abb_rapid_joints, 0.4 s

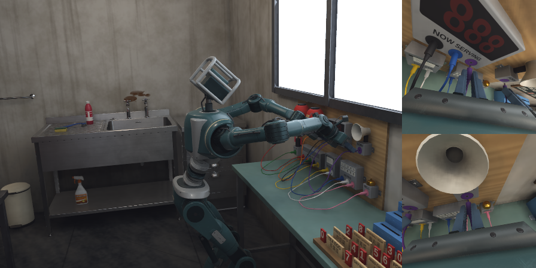R joints 125 63 -122 101 -110 48 -133, 604 -354 258, 76 -1 -64, 0 -100 1, 12. L joints 111 -13 -109 64 -114 50 -72, 605 -193 257, 76 -30 -58, 0 -89 46, 12. Torso joints 350. Base. Camera -369 -1802 717, 19 96 -22, 98 -20 -4
T_ROB_R: MoveAbsJ [124.8,63.4,-122.2,101.0,-110.4,48.0,-132.7], vmax, fine, tool0;
T_ROB_R: g_MoveTo 11.6;
T_ROB_L: MoveAbsJ [110.9,-12.8,-109.3,64.0,-113.8,50.4,-72.3], vmax, fine, tool0;
T_ROB_L: g_MoveTo 11.6;
Set_torso [349.6];
Set_base [0.0,0.0,0.0];

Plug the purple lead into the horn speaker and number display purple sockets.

T_ROB_R: MoveAbsJ [123.8,61.8,-121.9,98.8,-109.7,47.1,-133.3], vmax, fine, tool0;
T_ROB_R: g_MoveTo 0.0;
T_ROB_L: MoveAbsJ [109.9,-13.3,-109.3,61.0,-112.9,49.1,-75.1], vmax, fine, tool0;
T_ROB_L: g_MoveTo 0.0;
Set_base [-0.1,0.0,0.0];
